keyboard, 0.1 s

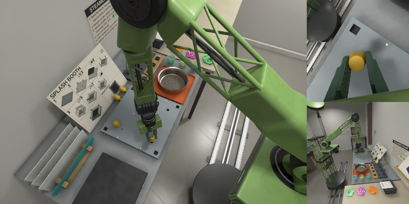R 9 870 324, 13 94 -31, -93 0 -38, 29. Base. Camera 938, 1 84 54, 100 -2 0

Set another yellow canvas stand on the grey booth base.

> x28
